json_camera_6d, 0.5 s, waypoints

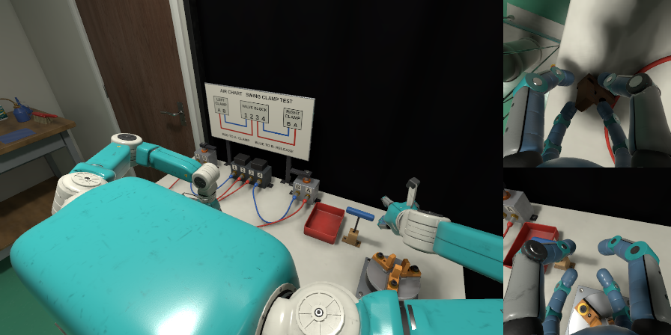R 385 124 698, 25 1 97, 57 81 -16, 37, tips 0 -25 123, 25 0 123, 0 25 123, -25 0 124. L -155 206 927, -5 83 55, -55 -48 68, 37, tips 0 25 124, 27 0 123, 0 -26 123, -25 0 123. Base. Camera 719, -4 -83 -55
{"right": {"position": [0.385, 0.124, 0.698], "rotation": [0.782, -0.592, -0.195, 0.571, 0.806, -0.155], "gripper": 0.037, "thumb": [0.000, -0.025, 0.123], "index": [0.025, 0.000, 0.123], "middle": [0.000, 0.025, 0.123], "ring": [-0.025, 0.000, 0.124]}, "left": {"position": [-0.155, 0.206, 0.927], "rotation": [-0.833, 0.266, -0.485, -0.550, -0.484, 0.680], "gripper": 0.037, "thumb": [0.000, 0.025, 0.124], "index": [0.027, 0.000, 0.123], "middle": [0.000, -0.026, 0.123], "ring": [-0.025, 0.000, 0.123]}, "base": [0.000, 0.000, 0.000]}

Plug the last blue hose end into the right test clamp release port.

{"right": {"position": [0.385, 0.124, 0.698], "rotation": [0.782, -0.592, -0.195, 0.571, 0.806, -0.155], "gripper": 0.037, "thumb": [0.000, -0.025, 0.123], "index": [0.025, 0.000, 0.123], "middle": [0.000, 0.026, 0.123], "ring": [-0.025, 0.000, 0.124]}, "left": {"position": [-0.154, 0.208, 0.929], "rotation": [-0.829, 0.271, -0.489, -0.557, -0.483, 0.676], "gripper": 0.027, "thumb": [0.000, 0.019, 0.123], "index": [0.021, 0.000, 0.123], "middle": [0.000, -0.021, 0.123], "ring": [-0.020, 0.000, 0.123]}, "base": [0.000, 0.000, 0.000]}
